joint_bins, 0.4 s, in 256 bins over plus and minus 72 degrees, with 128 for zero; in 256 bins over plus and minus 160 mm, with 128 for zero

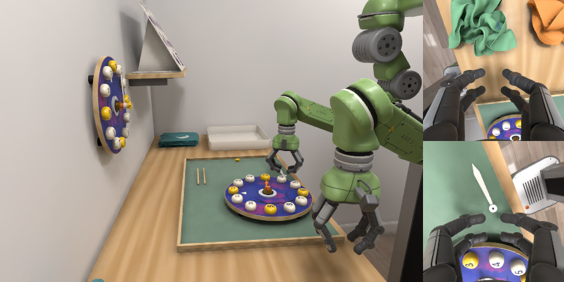R joints -3 -39 65 86 122 145 -29, 378 -181 40, 0 1 -100, -90 44 0, 22, tips 18 -19 131, 18 19 131, -18 18 131, -18 -18 131. L joints 22 -26 85 57 112 158 -101, 431 338 123, 0 0 -100, 98 -18 0, 29, tips 19 23 147, 18 -23 146, -18 -23 146, -18 22 146. Torso joints 693. Base. Camera 697 784 463, -5 -96 -29, -100 6 -2

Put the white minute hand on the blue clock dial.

129 128 126 129 130 126 129 45 128 128 128 128 128 128 128 128 128 128 128 128 128 128 128 128 128 128 128 59 128 128 128 128 128 128 128 128 128 128 128 128 128 128 128 128
